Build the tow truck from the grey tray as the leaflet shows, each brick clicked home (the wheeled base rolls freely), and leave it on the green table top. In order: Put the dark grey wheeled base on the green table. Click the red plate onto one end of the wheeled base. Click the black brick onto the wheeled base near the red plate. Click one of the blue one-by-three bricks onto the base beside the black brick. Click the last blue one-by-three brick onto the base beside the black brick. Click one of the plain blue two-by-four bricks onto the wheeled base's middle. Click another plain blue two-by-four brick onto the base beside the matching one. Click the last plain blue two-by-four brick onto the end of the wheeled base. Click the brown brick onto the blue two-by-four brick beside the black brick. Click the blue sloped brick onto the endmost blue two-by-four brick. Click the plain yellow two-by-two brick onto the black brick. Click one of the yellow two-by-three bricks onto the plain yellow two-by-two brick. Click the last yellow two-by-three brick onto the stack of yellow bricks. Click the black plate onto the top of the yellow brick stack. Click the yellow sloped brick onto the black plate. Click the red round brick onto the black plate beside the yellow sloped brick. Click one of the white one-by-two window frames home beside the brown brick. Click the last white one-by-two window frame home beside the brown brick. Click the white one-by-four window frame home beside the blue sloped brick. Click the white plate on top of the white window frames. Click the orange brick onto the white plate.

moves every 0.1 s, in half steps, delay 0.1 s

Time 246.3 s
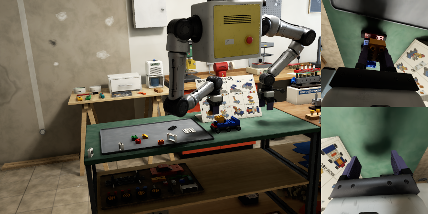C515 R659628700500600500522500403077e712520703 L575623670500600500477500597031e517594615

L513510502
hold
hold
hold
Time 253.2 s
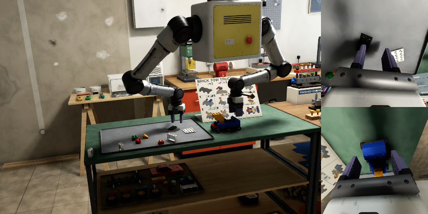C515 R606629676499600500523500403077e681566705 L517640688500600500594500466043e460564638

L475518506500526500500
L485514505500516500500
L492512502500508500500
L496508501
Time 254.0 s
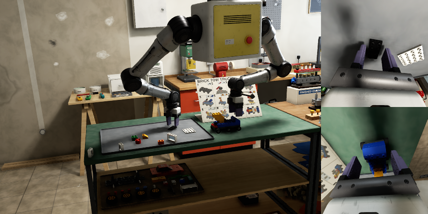C515 R606628677499600500523500403077e681566705 L511645689500600500585500448043e458561640

R500514500 L500514500
R499532503499500498500 L500526500
R500558500e486512496 L500522500
R500572500e486516494
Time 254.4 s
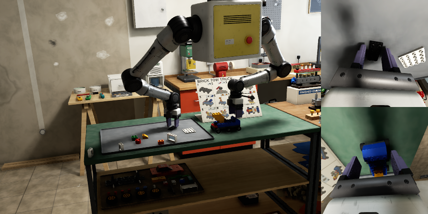C515 R606632677500600500523500403077e680567705 L511647689500600500585500448043e459562640

R500556500e489512493 L498504501
R500528500 L500508500
hold
hold
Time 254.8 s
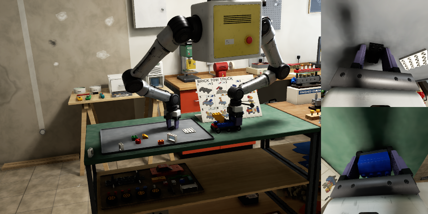C515 R606643677500600500523500403077e678569704 L511649689500600500586500448043e460563640

R500500500
R500500500500500500460 L498500501500500500460
R500500500500500500460 L500500500500500500460
R500500500500500500460 L500500500500500500460
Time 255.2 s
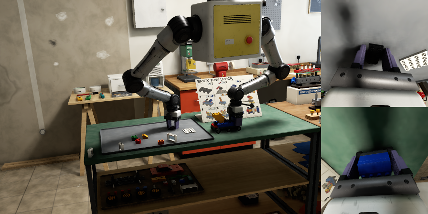C515 R606643677500600500523500403077e678569704 L511650689500600500585500448043e460563640

L500500500500500500462
R500500500500500500460
R500500500500500500460
R500500500500500500490
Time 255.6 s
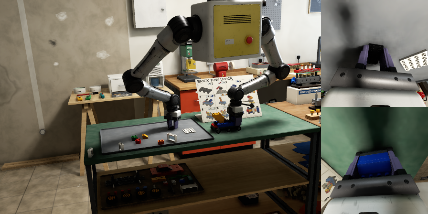C515 R606643677500600500523500403064e678569704 L511650689500600500585500448031e460563640

R500500500500500500490
R500500500500500500490 L502492499
L506478498500502500500
L522466495500508500500
L543460488500514500500
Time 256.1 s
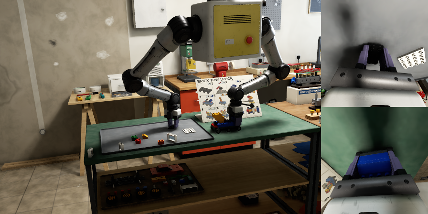C515 R606643677500600500523500403064e678569704 L512647689500600500585500447031e459563640

L568456484500522500500
L586454481500528500500
L596452478500532500500
L598452477500532500500e538510547
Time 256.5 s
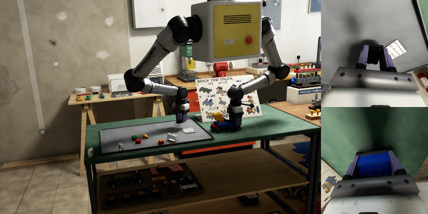C515 R606643677500600500523500403064e678569704 L527637685500600500574500433031e461563643

L598452477500534500500e544510553
L598452477498534501500
L600452476498532501500
L600452476500532500500
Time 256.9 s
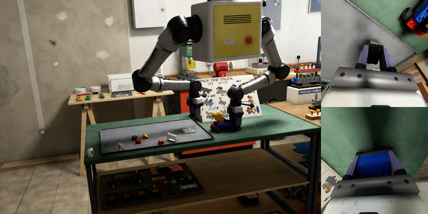C515 R606643677500600500523500403064e678569704 L548627681500600500556500417031e470566653

L600458476500532500500
L600468476500534500500
L592482479500532500500
L578494481499526498500
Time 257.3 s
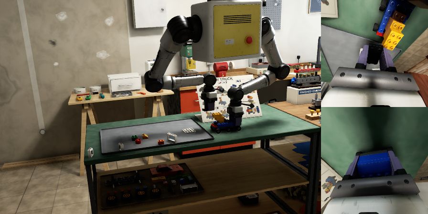C515 R606643677500600500523500403064e678569704 L569619676500600501534501406031e486569664

L555504487499518498500
L529510493500510500500
L512510498
L504506499
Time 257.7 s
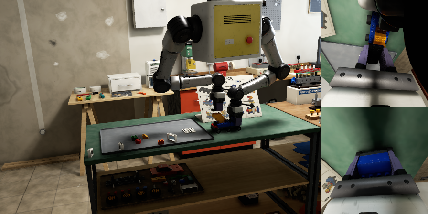C515 R606643677500600500523500403064e678569704 L579620673500600500523500403031e498571668

hold
hold
hold
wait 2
L489504487e489498499
